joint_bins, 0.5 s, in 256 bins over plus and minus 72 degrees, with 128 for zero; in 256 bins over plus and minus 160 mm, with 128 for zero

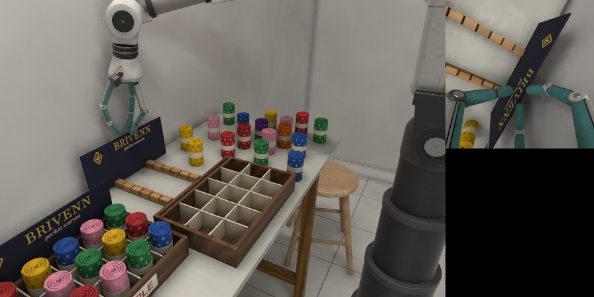R joints 82 3 -99 40 -94 69 -140, 713 43 151, 18 0 -98, 98 -2 18, 25, tips 0 -19 199, 17 9 199, -17 9 200. Torso joints 492. Base. Camera 28 640 531, 48 -75 -46, -85 -53 -2

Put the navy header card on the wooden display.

128 127 128 127 128 128 127 37 128 128 128 128 128 128 128 128 128 128 128 128 128
